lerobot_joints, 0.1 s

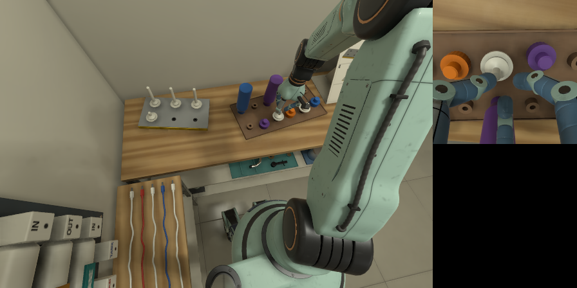R joints 24 27 109 6 37 -94, 412 -189 906, 0 2 -100, 43 90 1, 22, tips 0 -19 146, 16 9 146, -16 10 146. Torso joints 278. Base. Head -14 64. Camera 33 194 1507, 42 -11 -90, -25 -97 0
{"j1.pos": 24.1, "j2.pos": 27.1, "j3.pos": 109.3, "j4.pos": 6.4, "j5.pos": 37.4, "j6.pos": -93.5, "grip.pos": 15, "thumb_x.pos": 0.0, "thumb_y.pos": -19.0, "thumb_z.pos": 146.1, "index_x.pos": 16.3, "index_y.pos": 9.5, "index_z.pos": 146.4, "middle_x.pos": -16.0, "middle_y.pos": 9.7, "middle_z.pos": 146.0, "t1.pos": 278.3, "forward.pos": 0.0, "left.pos": 0.0, "turn_left.pos": 0.0, "pan.pos": -14.4, "tilt.pos": 64.1}

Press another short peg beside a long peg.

{"j1.pos": 24.7, "j2.pos": 28.1, "j3.pos": 107.2, "j4.pos": 5.7, "j5.pos": 38.2, "j6.pos": -93.9, "grip.pos": 16, "thumb_x.pos": 0.0, "thumb_y.pos": -18.7, "thumb_z.pos": 146.2, "index_x.pos": 16.7, "index_y.pos": 10.1, "index_z.pos": 146.6, "middle_x.pos": -16.8, "middle_y.pos": 9.8, "middle_z.pos": 146.2, "t1.pos": 278.3, "forward.pos": 0.0, "left.pos": 0.0, "turn_left.pos": 0.0, "pan.pos": -14.4, "tilt.pos": 64.1}
